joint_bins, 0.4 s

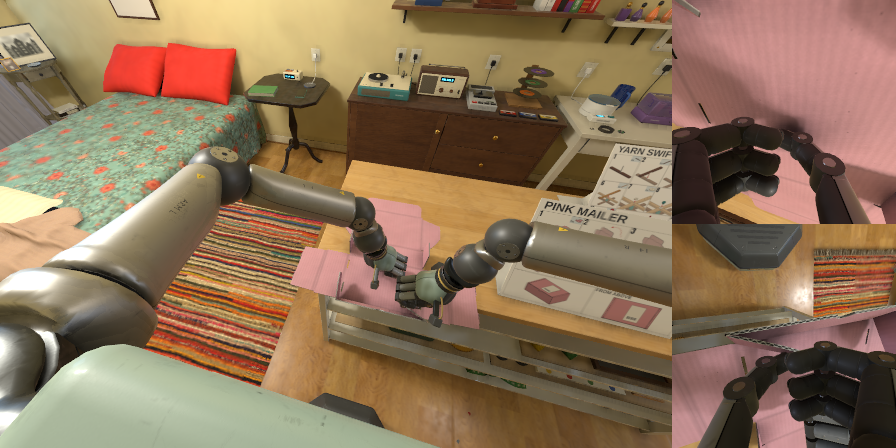R joints 83 42 -106 113 -55 -6 66, 441 -100 891, 0 31 -95, -1 95 31, 0, tips 0 0 145, 23 11 108, 0 11 108, -23 11 108. L joints 81 16 -113 87 -42 -15 63, 560 -28 838, 25 -29 -92, 10 96 -27, 0, tips 0 -1 144, 23 -11 108, 0 -12 108, -23 -11 108. Torso joints 802. Base. Head 15 49. Camera 125 20 1527, 63 17 -76, 26 -97 0

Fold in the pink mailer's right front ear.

137 139 134 152 117 129 142 0 128 128 128 128 128 128 128 128 128 128 128 128 128 128 128 128 128 128 128 30 128 128 128 128 128 128 128 128 128 128 128 128 128 128 128 128 128 128
